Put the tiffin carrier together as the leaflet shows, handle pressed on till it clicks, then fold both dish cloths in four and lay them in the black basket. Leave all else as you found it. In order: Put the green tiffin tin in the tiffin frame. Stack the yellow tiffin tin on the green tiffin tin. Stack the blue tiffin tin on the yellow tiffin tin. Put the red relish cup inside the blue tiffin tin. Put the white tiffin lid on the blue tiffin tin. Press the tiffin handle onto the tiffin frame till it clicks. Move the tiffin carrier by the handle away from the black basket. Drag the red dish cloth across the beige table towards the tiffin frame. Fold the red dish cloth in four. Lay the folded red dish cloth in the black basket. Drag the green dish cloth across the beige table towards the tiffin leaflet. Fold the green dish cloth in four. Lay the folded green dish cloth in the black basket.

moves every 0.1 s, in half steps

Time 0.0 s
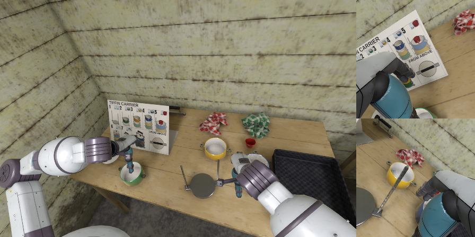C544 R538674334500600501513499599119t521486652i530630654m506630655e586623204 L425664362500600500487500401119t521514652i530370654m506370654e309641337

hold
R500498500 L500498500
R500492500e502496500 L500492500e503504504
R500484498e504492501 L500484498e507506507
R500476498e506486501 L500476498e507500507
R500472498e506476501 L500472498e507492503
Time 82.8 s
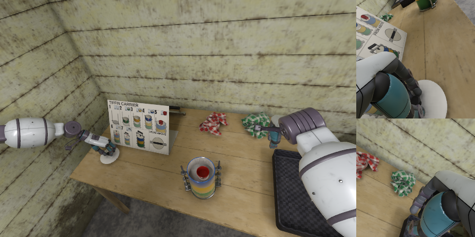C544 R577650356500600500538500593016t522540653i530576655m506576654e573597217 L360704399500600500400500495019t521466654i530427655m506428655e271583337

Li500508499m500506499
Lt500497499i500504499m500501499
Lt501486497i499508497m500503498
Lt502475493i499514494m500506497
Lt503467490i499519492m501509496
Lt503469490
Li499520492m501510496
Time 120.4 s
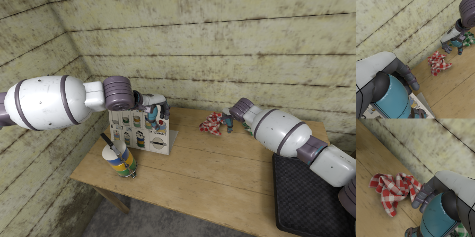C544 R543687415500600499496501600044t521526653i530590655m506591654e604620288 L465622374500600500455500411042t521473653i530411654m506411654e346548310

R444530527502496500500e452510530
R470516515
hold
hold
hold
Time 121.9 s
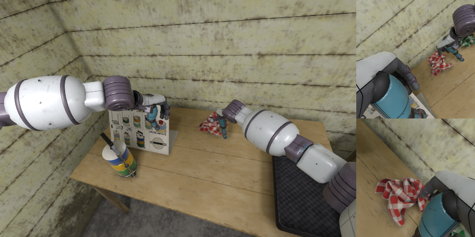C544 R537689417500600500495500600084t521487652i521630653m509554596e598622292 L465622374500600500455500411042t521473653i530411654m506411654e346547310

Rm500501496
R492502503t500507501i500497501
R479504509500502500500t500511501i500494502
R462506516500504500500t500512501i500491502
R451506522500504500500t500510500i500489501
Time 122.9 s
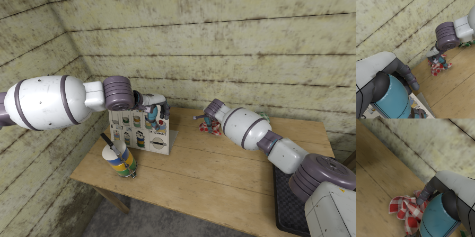C544 R518693426500600500501500600045t521514653i522605655m508554593e580623302 L465622374500600500455500411042t521473653i530411654m506411654e346547310

R447508525t500510500i500489500
R449506524500504500500t500509500i500489500
R459504521t500509500i500489500
R474502512502502500500t500509500i501489500
R488502504t500501500i500496500
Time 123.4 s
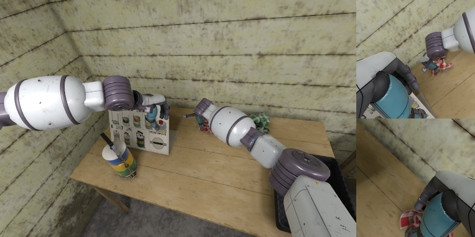C544 R508694431500600500503500600023t521528653i522588655m508554593e568623307 L464622375500600500455500411042t521473653i530411654m506411654e346547310

Rt501514497i502484497m500500497
Rt500499500i500498500m500500499
Rt500502500m500500501
Rt500508498i501492498m500500499
R498502500500502500500t500498500i500503500m500500501
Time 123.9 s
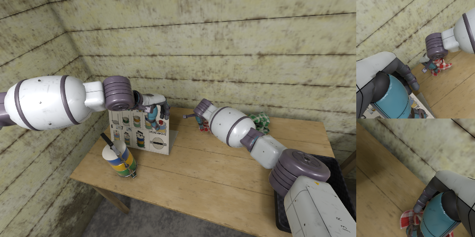C544 R508694431500600500503500600011t522535652i523579653m509554592e567623307 L465622374500600500455500411042t521473653i530411654m506411654e346547310

R497510496502506500500t500497501
R495520493504510499500
R494530491504510499500
R495534495504508499500
R498540498
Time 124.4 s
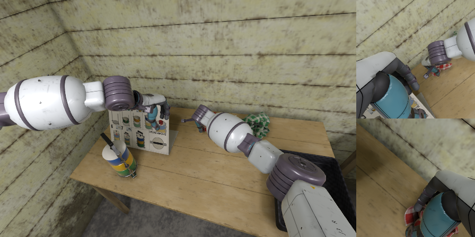C544 R507701430501600503511497599020t521529653i523586654m509554593e566627306 L465622374500600500455500411042t521473653i530411654m506411654e346548310

R498540502
R504530510
R508520515e487496506
R509514517
R508512515
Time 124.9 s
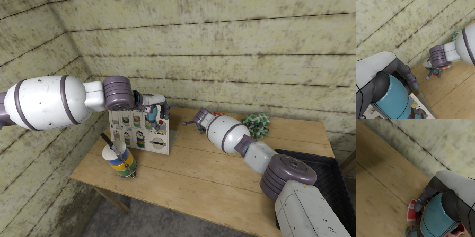C544 R509707433501600503511497599020t521529653i523586654m509554593e561628306 L465622374500600500455500411042t521473653i530411654m506411654e346548310

R504512510
R503510506
R500508502
hold
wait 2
R500508500
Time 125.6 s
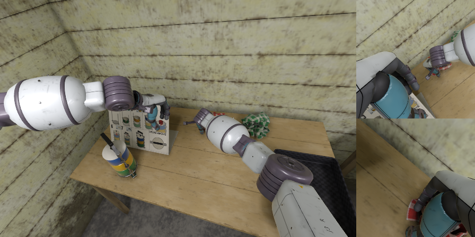C544 R509709434501600503511497599021t521529653i523586654m509554593e559628307 L465622374500600500455500411042t521473653i530411654m506411654e346548310

hold
R502510500
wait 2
Rt500505500i500499501
Rt500506500i500497501
Ri500496500
Rt500506500i500493500
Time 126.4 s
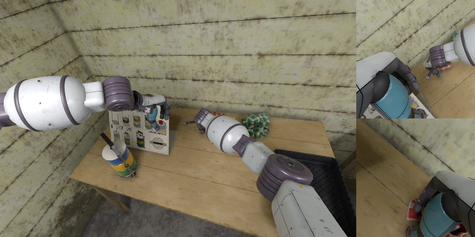C544 R509709434500600502511498599018t521531654i523584655m509554593e559628307 L465622374500600500455500411042t521473653i530411654m506411654e346548310

Rt500507500i500494500
Ri500495500
Rt501508499i501494500
Rt501509499i501494500
Rt501509499i501494500
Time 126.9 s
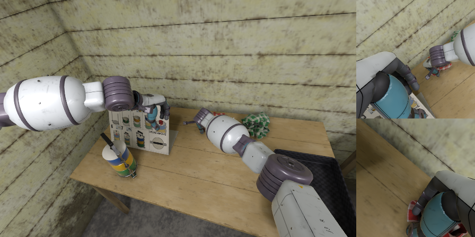C544 R509708434500600502511498599010t521534654i524575655m509554593e559628307 L465622374500600500455500411042t521473653i530411654m506411654e346548310

Rt500508499i500494500
Rt500508499i501494500
Rt500508499i501494500
Ri501493499
Rt500507500i501494499
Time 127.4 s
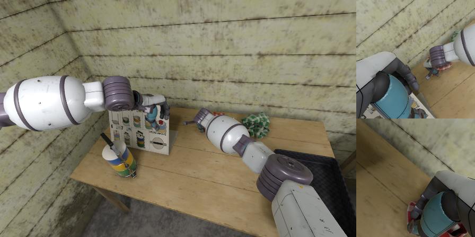C544 R509709434500600502511498599000t521541654i525566655m509554593e559628307 L465622374500600500455500411042t521473653i530411654m506411654e346548310

Rt500507500i500495499
Rt500507499i500497499
Rt500509499
Rt500509499
Rt500509499
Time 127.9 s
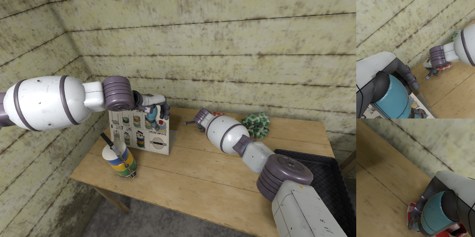C544 R509708434500600502511497599000t521546655i525563655m509554593e559628307 L465621374500600500455500411042t521473653i530411654m506411654e346548310

R502510500500500500500t500510499
R499510494494500501500t502520493i502487495m500500498
R498510486490500502500t504534485i505471487m500499496
R494510479488500500500t507544477i509459477
R493508467490500500500t507542478m500500496
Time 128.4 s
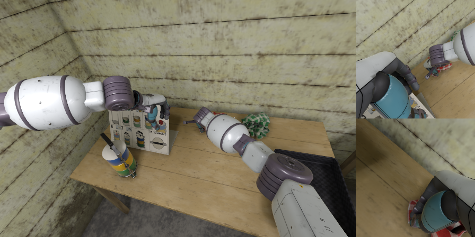C544 R508709431500600497511503599000t519552653i526563655m509554590e559628307 L465622374500600500455500411042t521473653i530411654m506411654e346548310

R491506457i508459476m500500496
R490506451t508543478m500500496
R490506451i508460477m500500496e538514482
R488506451m500500496e534510482
R488506453m500500496
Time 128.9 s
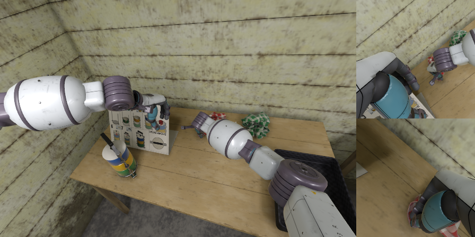C544 R505709420499600495511505599000t519552653i526563655m509554584e568631303 L465622374500600500455500411042t521473653i530411654m506411654e346548310

R489504457m500500496
R490504463m500501497
R494504473
Rm500502499
Rm500501499
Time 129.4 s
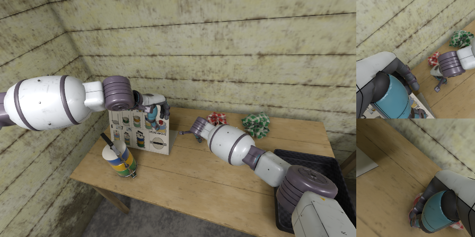C544 R503709412499600495511505599000t519552653i526563655m509555579e572634299 L465621374500600500455500411042t521473653i530411654m506411654e346548310

hold
hold
R499504482
R496506466
R496506450
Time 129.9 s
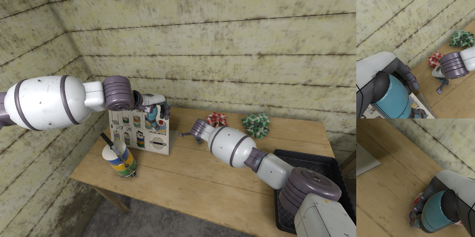C544 R503709408499600495511505599000t519552653i526563655m509556579e574635298 L465622374500600500455500411042t521473653i530411654m506411654e346548310

R496506440e535512476
R496506436e537510476
R496506438
R494506436
R496506436
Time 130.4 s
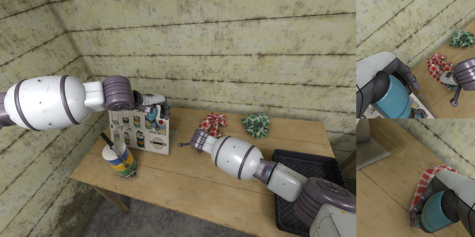C544 R501709393499600495511505599000t519552653i526563655m509556579e583638291 L465622374500600500455500411042t521473653i530411654m506411654e346548310

R496506436
R496506436e526510475
R495506434e525508478
R496506438e522510476
R495506446e517510479
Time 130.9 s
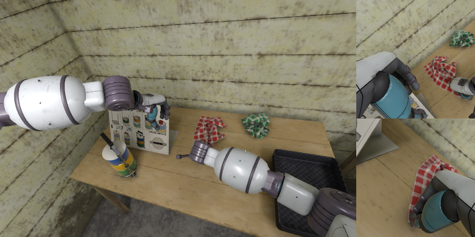C544 R500709377499600495511505599000t518552653i526563655m509556579e589641284 L465622374500600500455500411042t521473653i530411654m506411654e346548310

R497506458
R498506474
hold
hold
hold
hold
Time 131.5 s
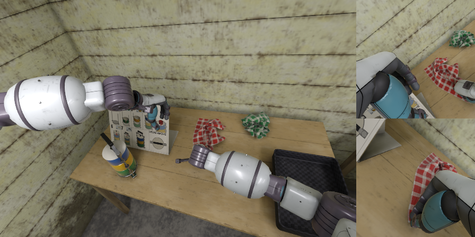C544 R499709373499600495511505599000t518552653i526563655m509556579e591642282 L465622374500600500455500411042t521473653i530411654m506411654e346548310

R486506488 L492502499500496500500t500497500i500501500m500502500
R470506475500498500500 L484502499500490500500t500496500m500501500
R451506463500496500500 L477504498500486500500t501485497i500508499m500504499
R445506458500494500500 L473502498500484500500t500499500i500502500m500502500
R440506457498494498500e475512506 L471504497500482500500t500495499i500503500
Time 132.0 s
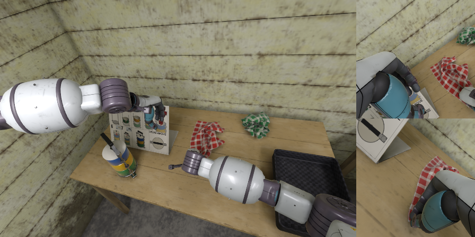C544 R489709366499600495508505600000t518552653i526563655m509556579e588645282 L460622374500600500465500406030t522465652i530415654m506414654e344549308

R440506457498494498500e473512508 L471504497500480500500t499506502i500498501
R440506457498496500500e470514505 L471504499500482500500t500504501
R442506455498496500500 L471504499500482500500
R440506455498494500500 L471504497500482500500t500502500
R440506455500494500500 L471506497500482502500
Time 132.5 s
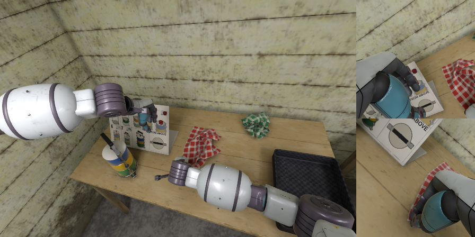C544 R474709356500600495503505600000t518552653i526563655m509556579e580648283 L452623373500600500481500402036t521470653i530414655m506414654e340550305

R442506457500494500500 L471504499500482502500
R440506455498494500500e464514506 L471504499500482500500
R440506457498494500500e463512508 L471504499500482500500
R442506457498494498500e460514504 L471504497500482500500
R451506463e466514502 L475504498500484502500
